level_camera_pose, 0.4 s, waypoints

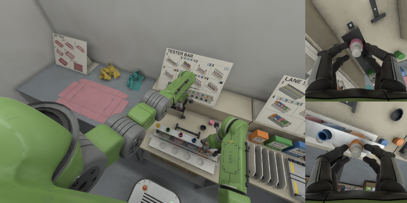R 309 704 216, 0 100 1, 100 0 -8, 38, tips 18 -27 147, 18 27 147, -18 26 147, -18 -26 147. L 184 736 527, 0 100 0, -81 0 -59, 36, tips 19 27 146, 18 -26 147, -18 -26 147, -18 26 147. Base. Camera 853, 0 80 60, 100 0 0
R577676304500600501600500492038t500500500i500500500m500500500r500500500 L546684382500600500419500441036t500500500i500500500m500500500r500500500 B500500500

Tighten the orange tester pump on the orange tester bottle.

L546684382500600500418500442022t500490500i500506500m500505500r500495500
